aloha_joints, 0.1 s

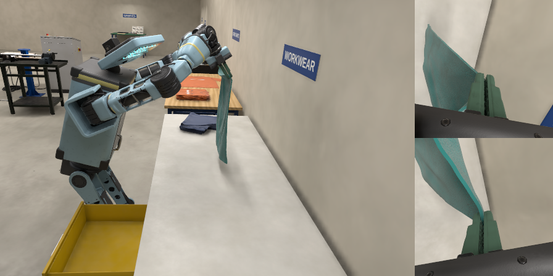R joints 131 16 -71 65 74 -99 -45, 616 -122 1359, 57 0 -82, 82 0 57, 3. L joints 124 17 -58 67 63 -107 133, 614 147 1357, 57 2 -82, 82 1 57, 2. Torso joints 478. Base. Camera 366 -1464 1614, 11 91 -39, 99 -10 5
[2.164, 0.291, -1.021, 1.177, 1.095, -1.870, 2.316, 0.02, 2.283, 0.287, -1.242, 1.129, 1.293, -1.736, -0.779, 0.03, 0.478, 0.000, 0.000, 0.000]

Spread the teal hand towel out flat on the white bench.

[2.164, 0.289, -1.022, 1.174, 1.094, -1.870, 2.317, 0.00, 2.282, 0.288, -1.242, 1.129, 1.293, -1.735, -0.781, 0.04, 0.478, 0.000, 0.000, 0.000]
